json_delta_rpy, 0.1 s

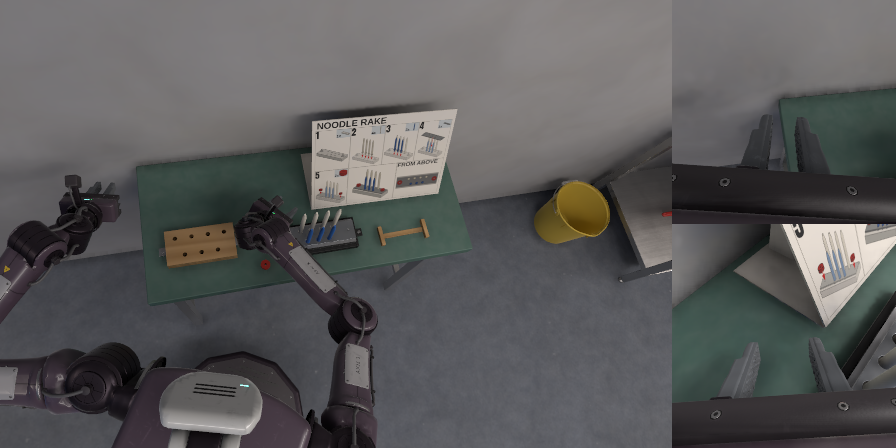R 633 73 68, 75 -23 -62, -29 -96 0, 46. L 447 473 240, 73 25 -64, 32 -95 0, 21. Base. Camera 137 -33 1334, 37 -4 -93, 31 -94 16

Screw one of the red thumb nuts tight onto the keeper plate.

{"right": {"position": {"x": -6.1, "y": 6.3, "z": -0.1}, "rotation": {"roll": -0.1, "pitch": 0.0, "yaw": 2.6}}, "left": {"position": {"x": -0.5, "y": 0.6, "z": -0.1}}}
